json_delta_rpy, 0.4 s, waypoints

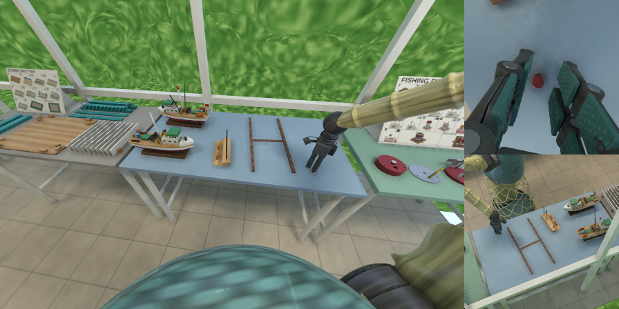R 556 -481 849, 0 0 -100, 68 -73 0, 28. Base. Camera 130 -14 1407, 70 -12 -71, -16 -99 0

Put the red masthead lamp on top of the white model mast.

{"arm": {"position": {"x": -0.7, "y": -0.7, "z": -28.4}, "rotation": {"roll": 0.0, "pitch": -0.1, "yaw": 0.0}}, "base": {"forward": -0.1, "left": 0.0, "turn_left": 0.0}}
